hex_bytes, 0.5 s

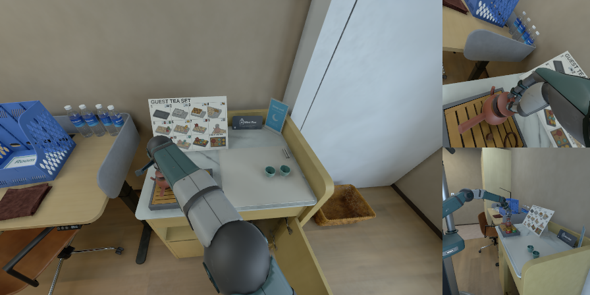R -258 553 433, 2 100 1, -60 0 80, 5, tips 16 33 125, 25 53 126, 6 53 125. Base. Head 60 45. Camera 695, 0 70 71, 100 0 0

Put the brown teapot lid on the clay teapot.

8077ED8757C683283DFFF800800800800800800800800800800800800800800
